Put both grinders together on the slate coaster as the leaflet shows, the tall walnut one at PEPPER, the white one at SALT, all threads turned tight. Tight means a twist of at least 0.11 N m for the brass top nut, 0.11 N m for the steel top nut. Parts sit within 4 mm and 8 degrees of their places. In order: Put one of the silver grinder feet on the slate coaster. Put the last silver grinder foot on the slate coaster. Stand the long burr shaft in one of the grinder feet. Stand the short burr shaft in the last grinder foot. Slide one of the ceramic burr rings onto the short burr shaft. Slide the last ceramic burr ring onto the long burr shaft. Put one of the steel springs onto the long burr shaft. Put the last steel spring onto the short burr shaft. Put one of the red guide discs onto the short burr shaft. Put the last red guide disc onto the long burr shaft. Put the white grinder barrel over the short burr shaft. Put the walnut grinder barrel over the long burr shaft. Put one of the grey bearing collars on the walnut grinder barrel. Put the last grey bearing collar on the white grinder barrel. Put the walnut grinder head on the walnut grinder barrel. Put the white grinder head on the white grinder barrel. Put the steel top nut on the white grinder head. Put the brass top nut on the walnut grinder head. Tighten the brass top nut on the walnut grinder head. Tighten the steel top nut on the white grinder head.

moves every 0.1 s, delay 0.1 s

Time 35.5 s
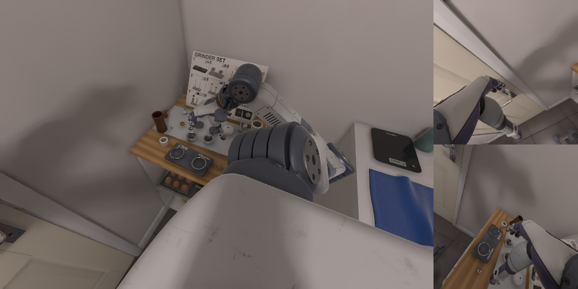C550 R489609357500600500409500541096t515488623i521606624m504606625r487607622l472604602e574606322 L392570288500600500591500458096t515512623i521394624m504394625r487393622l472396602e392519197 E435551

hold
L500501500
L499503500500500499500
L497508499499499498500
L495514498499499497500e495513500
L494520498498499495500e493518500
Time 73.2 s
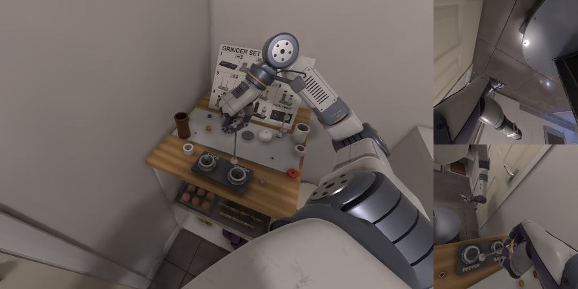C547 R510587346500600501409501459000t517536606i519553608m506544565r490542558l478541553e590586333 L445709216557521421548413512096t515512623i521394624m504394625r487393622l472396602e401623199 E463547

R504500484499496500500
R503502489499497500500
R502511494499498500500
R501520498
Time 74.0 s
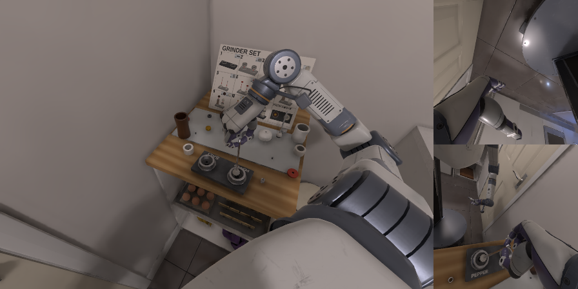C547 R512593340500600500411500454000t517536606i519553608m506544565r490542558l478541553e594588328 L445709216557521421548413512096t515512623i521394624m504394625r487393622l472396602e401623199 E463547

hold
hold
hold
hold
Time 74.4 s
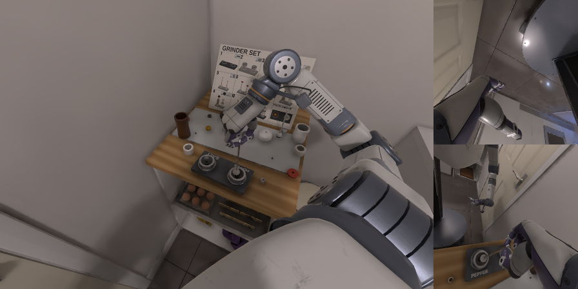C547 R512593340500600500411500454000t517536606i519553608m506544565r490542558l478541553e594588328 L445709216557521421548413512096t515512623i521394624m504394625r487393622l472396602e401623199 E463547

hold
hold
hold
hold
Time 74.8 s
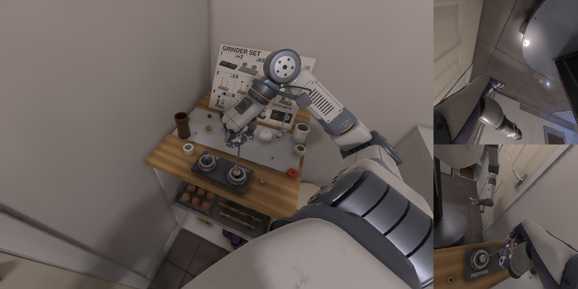C547 R512593340500600500411500454000t517536606i519553608m506544565r490542558l478541553e595588328 L445709216557521421548413512096t515512623i521394624m504394625r487393622l472396602e401623199 E463547

hold
hold
hold
hold
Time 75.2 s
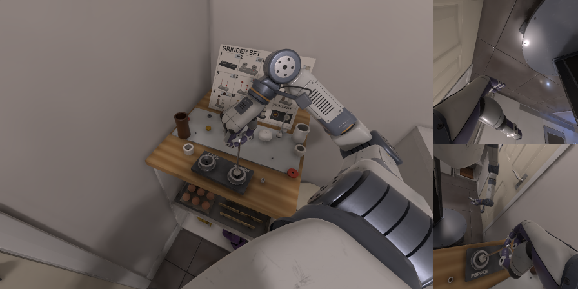C547 R512593340500600500411500454000t517536606i519553608m506544565r490542558l478541553e595588328 L445709216557521421548413512096t515512623i521394624m504394625r487393622l472396602e401623199 E463547

hold
hold
hold
hold
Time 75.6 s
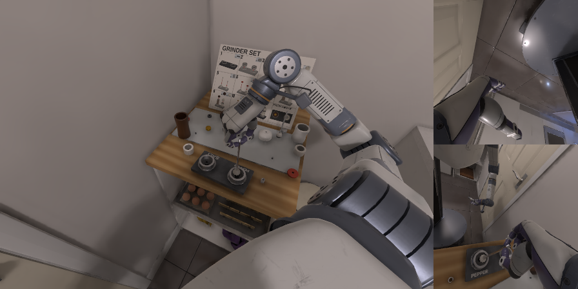C547 R512593340500600500411500454000t517536606i519553608m506544565r490542558l478541553e595588328 L445709216557521421548413512096t515512623i521394624m504394625r487393622l472396602e401623199 E463547

hold
hold
hold
hold
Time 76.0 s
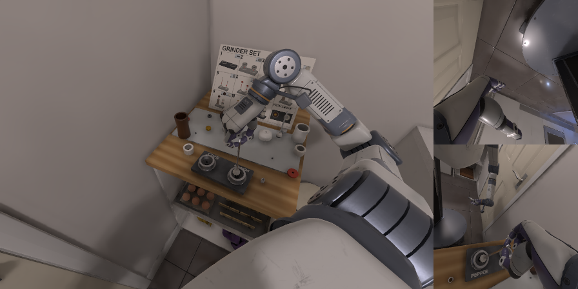C547 R512593340500600500411500454000t517536606i519553608m506544565r490542558l478541553e595588328 L445709216557521421548413512096t515512623i521394624m504394625r487393622l472396602e401623199 E463547

hold
hold
R501501499
R502502499
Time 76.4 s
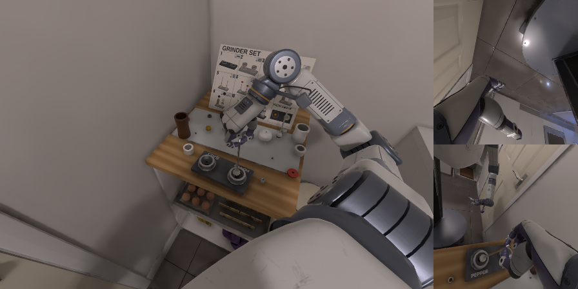C547 R512593340500600500411500454000t517536606i519553608m506544565r490542558l478541553e595588328 L445709216557521421548413512096t515512623i521394624m504394625r487393622l472396602e401623199 E463547

R502502499
R502502499
R501502499
R500503500
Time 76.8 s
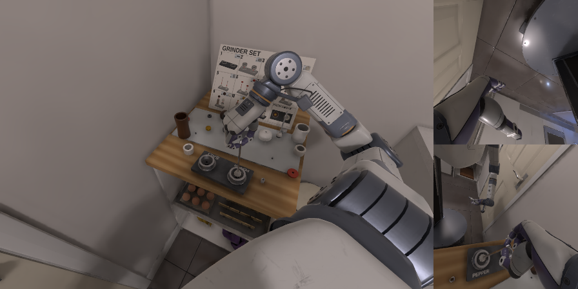C547 R513594339500600500411500454000t517536606i519553608m506544565r490542558l478541553e595589327 L445709216557521421548413512096t515512623i521394624m504394625r487393622l472396602e401623199 E463547

Rt502504498i501497498
R500502500
R500502500
R500502500
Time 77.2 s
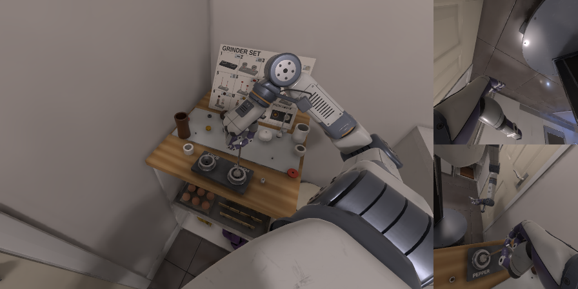C547 R513595339500600500411500454000t518536606i519553608m506544565r490542558l478541553e595590326 L445709216557521421548413512096t515512623i521394624m504394625r487393622l472396602e401623199 E463547

R500502500
R500502500
R500500500
hold
hold
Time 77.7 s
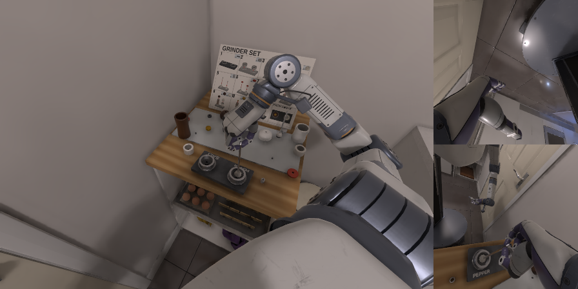C547 R513595339500600500411500454000t518536606i520553608m506544565r490542558l478541553e595590326 L445709216557521421548413512096t515512623i521394624m504394625r487393622l472396602e401623199 E463547

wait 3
R500498500
R500496500
R500496500
hold
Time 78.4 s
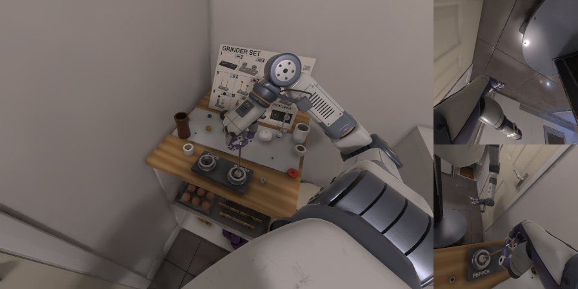C547 R513594339500600500411500454000t518536606i520553608m506544565r490542558l478541553e595590327 L445709216557521421548413512096t515512623i521394624m504394625r487393622l472396602e401623199 E463547

hold
hold
hold
hold
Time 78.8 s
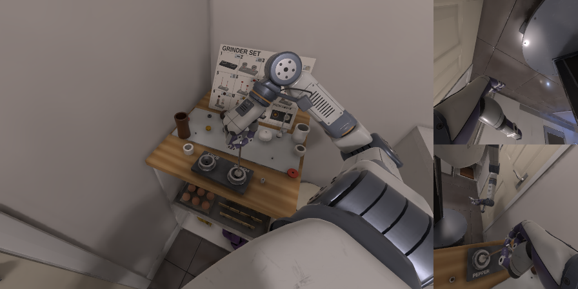C547 R513594339500600500411500454000t518536606i520553608m506544565r490542558l478541553e595589327 L445709216557521421548413512096t515512623i521394624m504394625r487393622l472396602e401623199 E463547

hold
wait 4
R499500501
hold
R499500501
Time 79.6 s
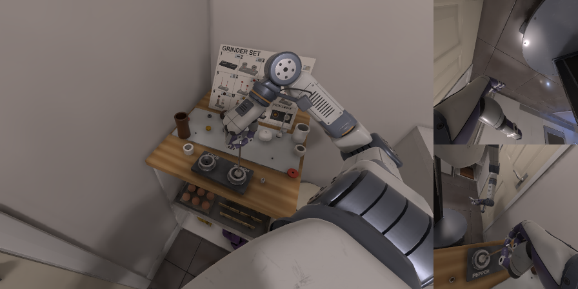C547 R513594340500600500411500454000t518536606i520553608m506544565r490542558l478541553e595589327 L445709216557521421548413512096t515512623i521394624m504394625r487393622l472396602e401623199 E463547

R499500501
hold
R500501500
R500502500
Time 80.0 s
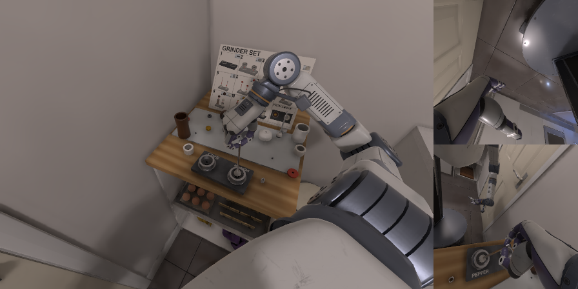C547 R512594340500600500411500454000t518536606i520553608m506544565r490542558l478541553e595589327 L445709216557521421548413512096t515512623i521394624m504394625r487393622l472396602e401623199 E463547

R500502500
R500502500
R500502500
R500502500t500503499i500496498
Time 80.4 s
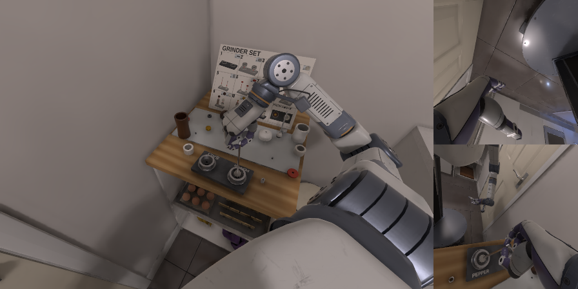C547 R512595340500600500411500454000t518536606i520553608m506544565r490542558l478541553e595590327 L445709216557521421548413512096t515512623i521394624m504394625r487393622l472396602e401623199 E463547

R500502500
R500502500
R501502500
R502502501
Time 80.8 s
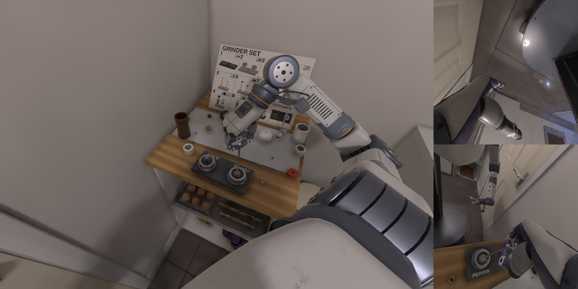C547 R512596340500600500411500454000t518536606i519553608m506544565r490542558l478541553e595590326 L445709216557521421548413512096t515512623i521394624m504394625r487393622l472396602e401623199 E463547

R503503502
R503503503
R502502503
hold
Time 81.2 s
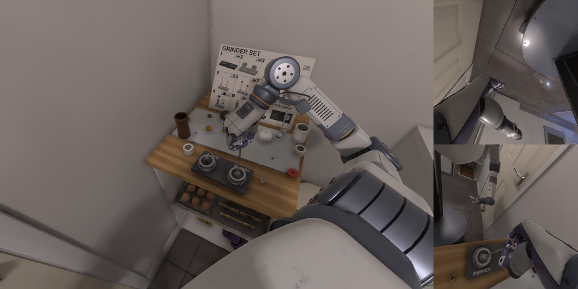C547 R513597341500600500411500454000t518536606i519553608m506544565r490542558l478541553e595591325 L445709216557521421548413512096t515512623i521394624m504394625r487393622l472396602e401623199 E463547

R499500499
hold
hold
hold
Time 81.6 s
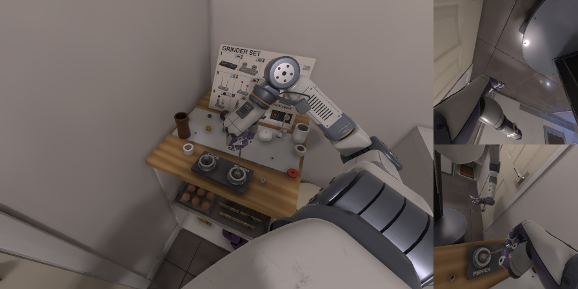C547 R513597341500600500411500454000t518536606i519553608m506544565r490542558l478541553e595591326 L445709216557521421548413512096t515512623i521394624m504394625r487393622l472396602e401623199 E463547

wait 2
Rt500502499i500498499
Rt500501500i500499500
Rt500498500i500502500
Rt500496501i499504500
Rt500492501i499510499m500500502r500499502l500500501
Ri499509500m500498504r500500502l500500502
Rt500499499m500498504r500500502
Rt500502499m500500506r500500502l500500502
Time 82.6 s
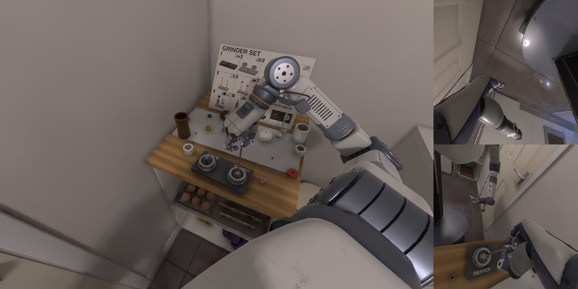C547 R513597341500600500411500454009t518529607i518561607m506544567r490541560l478541554e595591326 L445709216557521421548413512096t515512623i521394624m504394625r487393622l472396602e401623199 E463547

R500495500m500501505r500500502
R500484500m500501504r500500502l500500502
R500476500r500500502
R500475500m500500501r500500502l500500502
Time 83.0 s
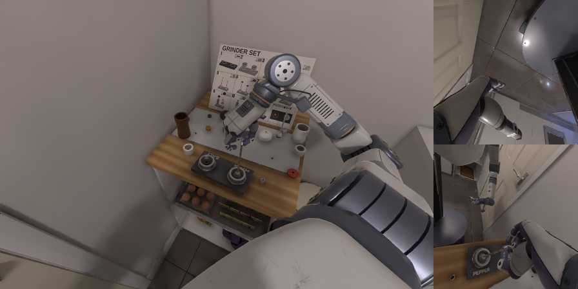C547 R513594341500600500411500454008t518531606i518564608m506543573r490541562l478541556e595589327 L445709216557521421548413512096t515512623i521394624m504394625r487393622l472396602e401623199 E463547

R500481500r500500502
Rr500500502l501500501
hold
R500500501r500499501l501499501
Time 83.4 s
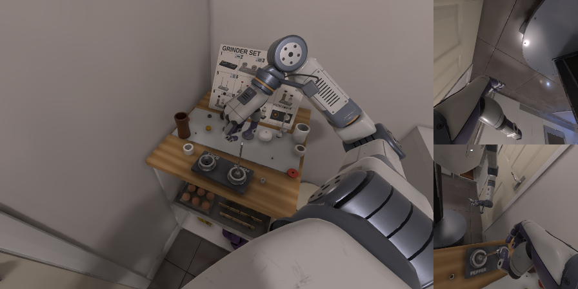C547 R513587341501600500411500454008t518531606i518564608m506543574r490541565l478540558e595584330 L445709216557521421548413512096t515512623i521394624m504394625r487393622l472396602e401623199 E463547

hold
R501500501r500499501
R511501510500504500500
R522503523500509500500
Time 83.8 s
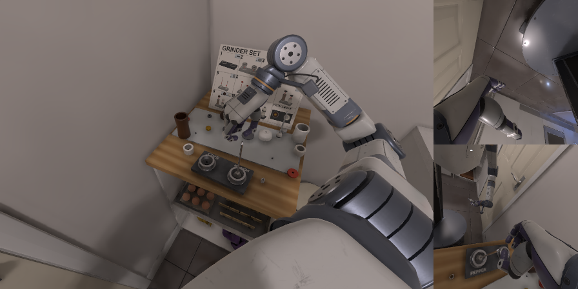C547 R513587341500600500411500454008t518531606i518564608m506543574r490540566l479540559e595584330 L445709216557521421548413512096t515512623i521394624m504394625r487393622l472396602e401623199 E463547

R532506533500514500500e513507482
R538508539500517500500e514506480
R541508541501518499500e516501481
R541508541501518499500e511501485
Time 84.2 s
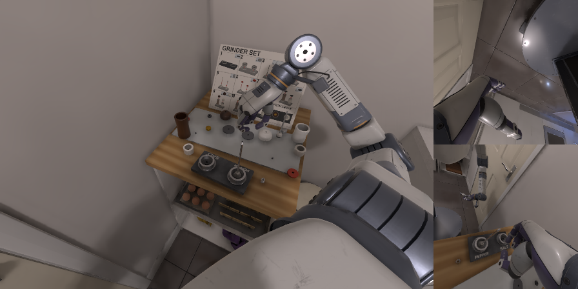C547 R525589353500600499405499470008t518531606i518564608m506543574r490540566l479539559e599587324 L445709216557521421548413512096t515512623i521394624m504394625r487393622l472396602e401623199 E463547

R541508542501518499500e507502489
R541508542500517499500
R541509543500514499500
R541509543501510499500
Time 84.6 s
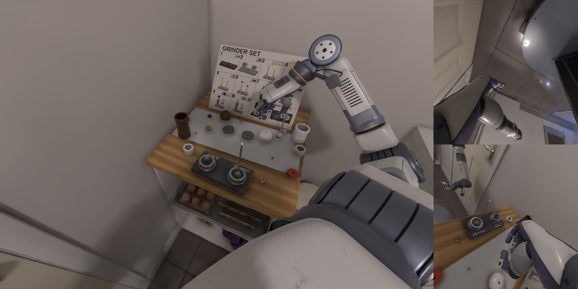C547 R541592370500600499400500495008t518531606i518564608m506543574r490540566l479539559e602589319 L445709216557521421548413512096t515512623i521394624m504394625r487393622l472396602e401623199 E463547

R541509542501506499500
R539509541
R534509535
R527507528
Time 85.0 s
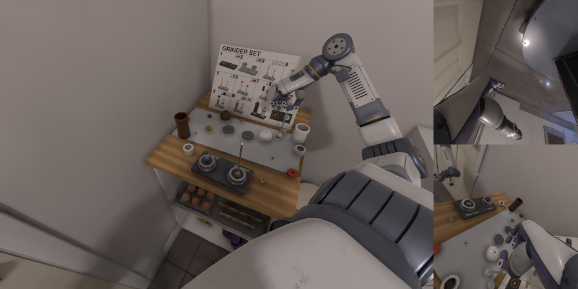C547 R558596386500600499400500505008t518531606i518564608m506543574r490540566l479539559e603585321 L445709216557521421548413512096t515512623i521394624m504394625r487393622l472396602e401623199 E463547

R516504517
hold
R500500501501500500500
R499499500
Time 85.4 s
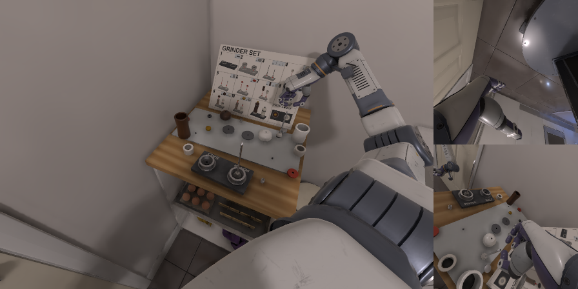C547 R565598394500600499400500504008t518531606i518564608m506543574r490540566l479539559e603580324 L445709216557521421548413512096t515512623i521394624m504394625r487393622l472396602e401623199 E463547

hold
hold
hold
R499509502
R498518504
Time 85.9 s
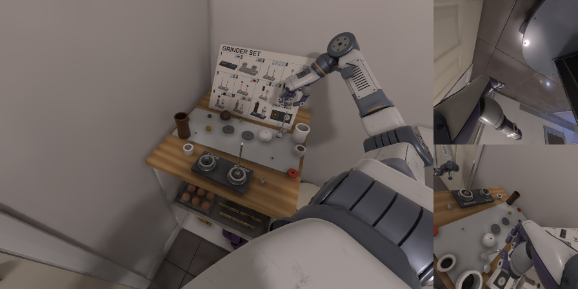C547 R565598394500600500400500504008t518531606i518564608m506543574r490540566l479539559e603580324 L445709216557521421548413512096t515512623i521394624m504394625r487393622l472396602e401623199 E463547

R498524504e500505497
R498523502
R499521500
R500519500
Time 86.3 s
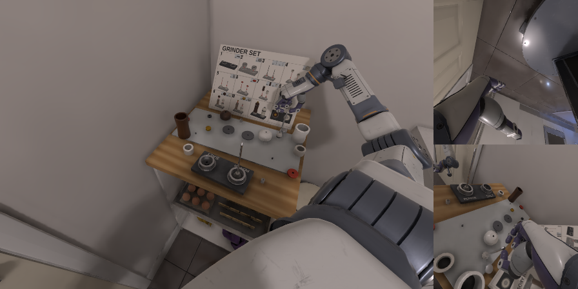C547 R564606395500600499400500504008t518531606i518564608m506543574r490540566l479539559e602582323 L445709216557521421548413512096t515512623i521394624m504394625r487393622l472396602e401623199 E463547

R500512500
R500505500
hold
hold
hold
